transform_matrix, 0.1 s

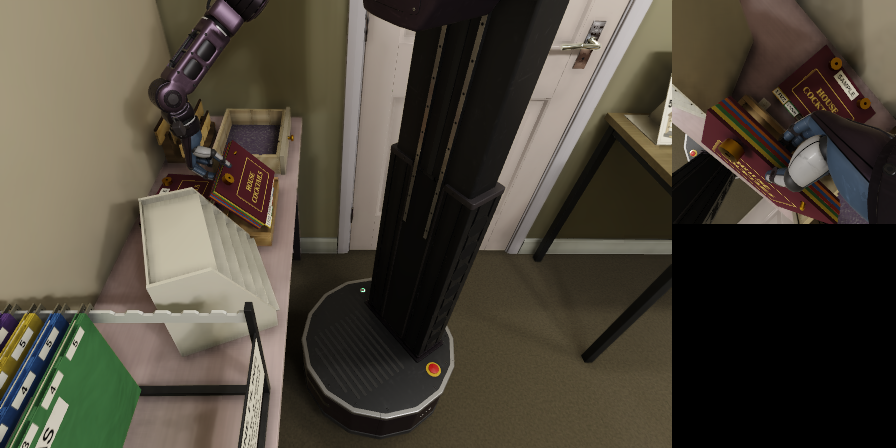R 313 -310 886, -67 44 -60, 52 -29 -80, 23, tips 12 16 105, 20 52 105, 5 52 105, -8 36 47, -18 35 43. Base. Camera 535 455 1466, -42 -57 -70, -82 57 3
matrix: 0.524 0.525 -0.671 0.313 0.851 -0.289 0.439 -0.310 0.036 -0.801 -0.598 0.886; gripper: 0.023; thumb: 0.012 0.016 0.105; index: 0.020 0.052 0.105; middle: 0.005 0.052 0.105; ring: -0.008 0.036 0.047; little: -0.018 0.035 0.043
base: 0.000 0.000 0.000

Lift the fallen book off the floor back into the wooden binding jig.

matrix: 0.523 0.522 -0.673 0.314 0.851 -0.286 0.440 -0.311 0.038 -0.804 -0.594 0.884; gripper: 0.008; thumb: 0.019 0.062 0.082; index: 0.016 0.026 0.091; middle: 0.003 0.029 0.091; ring: -0.009 0.036 0.046; little: -0.018 0.034 0.043
